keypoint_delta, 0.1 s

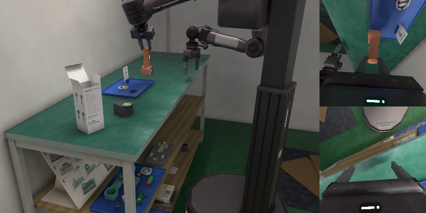R 180 412 1572, 0 100 0, -62 0 -79, 110. L -71 269 1482, 15 87 48, -96 1 28, 32. Base. Camera 473, 0 38 93, 100 0 0

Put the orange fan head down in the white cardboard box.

R500500500 L500450487525499492464500511 B500500500
